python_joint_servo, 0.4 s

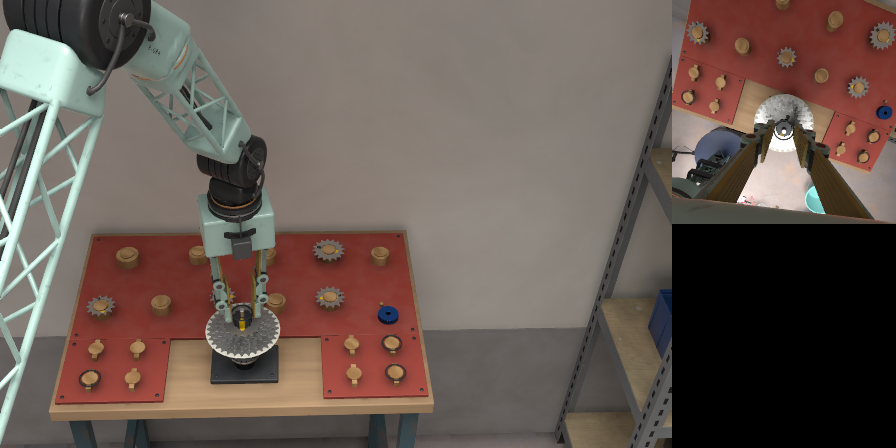R joints 29 35 115 0 31 -41, 628 -337 163, 0 0 -100, 21 -98 0, 39. Torso joints 156. Base. Camera -513 -428 1343, 76 -5 -65, -4 -100 3
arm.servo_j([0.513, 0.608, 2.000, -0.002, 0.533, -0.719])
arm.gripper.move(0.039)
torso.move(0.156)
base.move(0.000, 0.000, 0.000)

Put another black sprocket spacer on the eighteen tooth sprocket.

arm.servo_j([0.513, 0.611, 2.001, -0.001, 0.530, -0.721])
arm.gripper.move(0.030)
